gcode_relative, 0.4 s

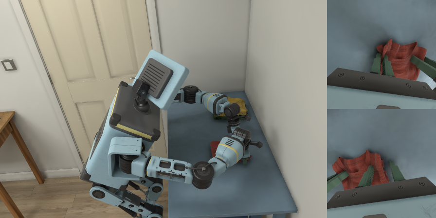R 647 -77 18, 14 16 -98, 1 -99 -16, 46. L 641 57 19, 13 -24 -96, -5 -97 24, 7. Base. Camera 331 -1161 1157, -6 82 -57, 99 0 -11

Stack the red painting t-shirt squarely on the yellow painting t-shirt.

T1 G91 G1 X-0.2 Y4.3 Z2.3 A1.9 B0.0 C-0.1 S35.9
